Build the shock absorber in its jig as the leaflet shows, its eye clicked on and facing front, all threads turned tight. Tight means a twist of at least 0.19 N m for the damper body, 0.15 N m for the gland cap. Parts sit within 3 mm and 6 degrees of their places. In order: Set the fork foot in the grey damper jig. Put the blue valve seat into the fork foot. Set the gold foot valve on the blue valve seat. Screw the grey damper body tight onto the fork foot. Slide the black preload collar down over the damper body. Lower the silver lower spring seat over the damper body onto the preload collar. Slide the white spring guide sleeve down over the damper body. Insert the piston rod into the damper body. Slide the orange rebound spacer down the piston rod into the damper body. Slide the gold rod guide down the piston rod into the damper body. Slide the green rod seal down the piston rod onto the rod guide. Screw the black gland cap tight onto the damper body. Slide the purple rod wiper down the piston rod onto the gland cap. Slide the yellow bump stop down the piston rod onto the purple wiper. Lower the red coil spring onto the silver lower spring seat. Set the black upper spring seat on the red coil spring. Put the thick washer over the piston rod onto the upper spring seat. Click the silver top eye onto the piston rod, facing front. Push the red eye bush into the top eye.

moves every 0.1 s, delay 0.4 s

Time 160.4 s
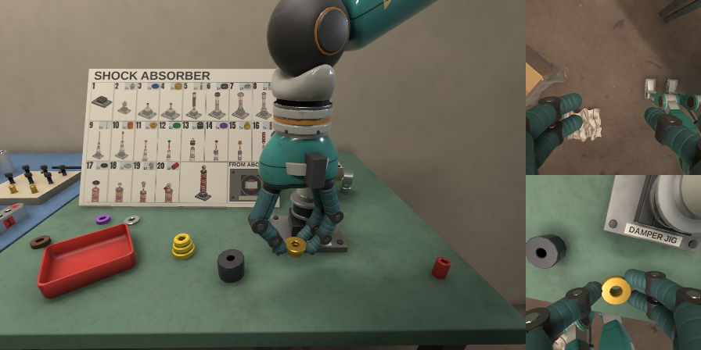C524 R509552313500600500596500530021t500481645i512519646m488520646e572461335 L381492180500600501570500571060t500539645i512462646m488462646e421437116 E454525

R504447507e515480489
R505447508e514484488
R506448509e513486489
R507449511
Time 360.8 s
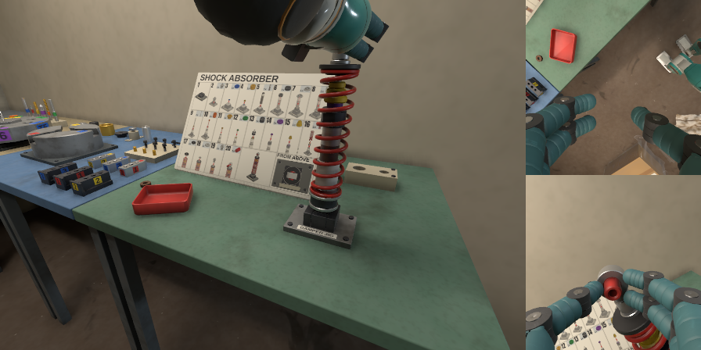C524 R525488339545500589577550461019t500482646i512517647m488517647e542434260 L454471306495599512531513406033t500526645i512476646m488476646e387438291 E525524

R503504492
R507506494
R508505498
R506504501
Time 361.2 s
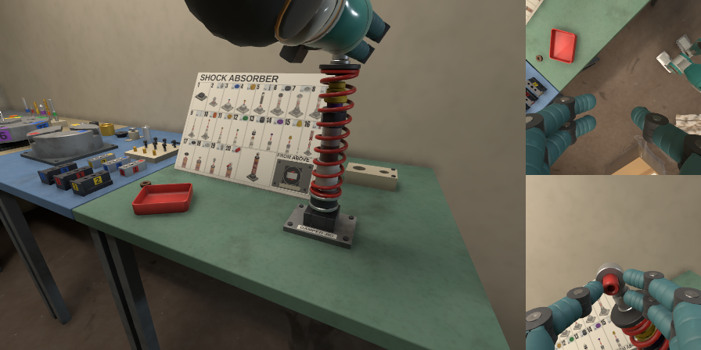C524 R524488337545500589577550461019t500482646i512517647m488517647e542434260 L454471306495599512531513406033t500526645i512476646m488476646e387438291 E525524

R504502503t500500499
R503500505
R502500505
R501500504
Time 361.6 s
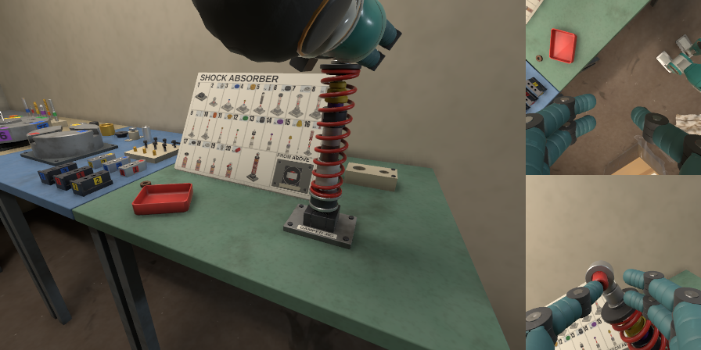C524 R527490335545500589577550461019t500481646i512518647m488517647e543434260 L454471306495599512531513406033t500526645i512476646m488476646e387438291 E525524

hold
hold
R500500500
hold
